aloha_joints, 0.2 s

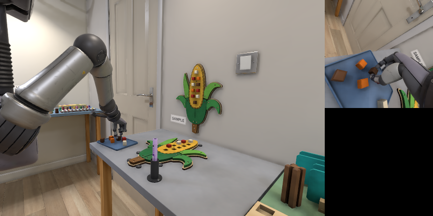R joints 142 4 41 112 -93 -24 80, 464 87 27, 0 0 -100, 88 47 0, 11, tips 12 23 104, 13 56 105, 6 37 62, -9 33 56. Torso joints 607. Base. Camera 99 -676 286, 65 75 -13, 76 -65 2
[2.477, 0.076, 0.724, 1.953, -1.620, -0.422, 1.389, 0.13, 0.012, 0.023, 0.104, 0.013, 0.056, 0.105, 0.006, 0.037, 0.062, -0.009, 0.033, 0.056, 0.607, 0.000, 0.000, 0.000]

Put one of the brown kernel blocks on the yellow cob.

[2.478, 0.077, 0.724, 1.953, -1.620, -0.422, 1.388, 0.06, 0.012, 0.027, 0.104, 0.013, 0.051, 0.105, 0.006, 0.037, 0.062, -0.009, 0.033, 0.056, 0.607, 0.000, 0.000, 0.000]
